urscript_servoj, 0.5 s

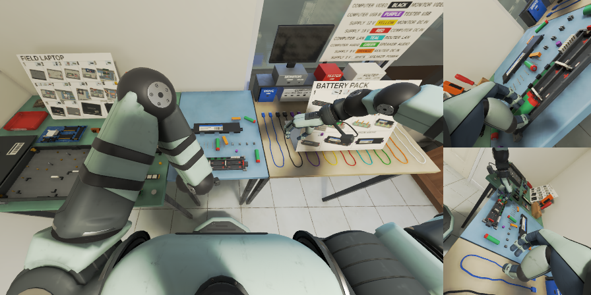R joints 149 60 26 109 34 -37 -103, 446 -271 164, -1 1 -100, 35 94 0, 24, tips 12 21 105, 20 58 105, 5 57 105, -8 34 55. L joints 118 -14 40 138 71 42 64, 389 90 29, 14 1 -99, -99 -6 -14, 14, tips 12 -25 104, 20 -51 105, 5 -52 105, -9 -36 47. Torso joints 690. Base. Head 0 58. Camera 123 -2 608, 53 0 -85, 0 -100 0
servoj([2.5994, 1.0483, 0.4488, 1.9012, 0.5944, -0.6424, -1.8059]) # right
rq_move(178) # right
set_thumb([0.012, 0.021, 0.105]) # right
set_index([0.020, 0.058, 0.105]) # right
set_middle([0.005, 0.057, 0.105]) # right
set_ring([-0.008, 0.034, 0.055]) # right
servoj([2.0681, -0.2360, 0.6993, 2.4041, 1.2307, 0.7385, 1.1137]) # left
rq_move(211) # left
set_thumb([0.012, -0.025, 0.104]) # left
set_index([0.020, -0.051, 0.105]) # left
set_middle([0.005, -0.052, 0.105]) # left
set_ring([-0.009, -0.036, 0.047]) # left
set_torso([0.690])
set_base([0.000, 0.000, 0.0000])
set_head([-0.0013, 1.0139])

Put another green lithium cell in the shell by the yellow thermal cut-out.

set_index([0.020, 0.057, 0.105]) # right
servoj([2.0675, -0.2350, 0.6986, 2.4033, 1.2301, 0.7392, 1.1125]) # left
rq_move(199) # left
set_thumb([0.012, -0.023, 0.104]) # left
set_index([0.020, -0.054, 0.105]) # left
set_middle([0.005, -0.054, 0.105]) # left
set_base([0.000, 0.000, -0.0001])
